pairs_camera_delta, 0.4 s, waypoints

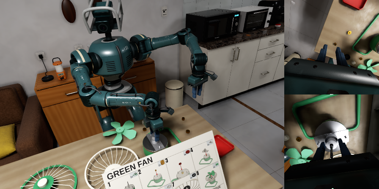R 62 202 906, 9 85 52, 37 45 -81, 42. L 307 0 1034, 9 85 52, -81 37 -46, 29. Base. Camera 759, -9 -85 -52

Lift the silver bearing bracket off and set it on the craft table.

R: position x=+0 y=+0 z=+0 rotation rx=-0.1 ry=+0.1 rz=-0.1 grip=-42 | L: position x=+0 y=+0 z=+0 | base forward=+0 left=+0 turn_left=+0.0
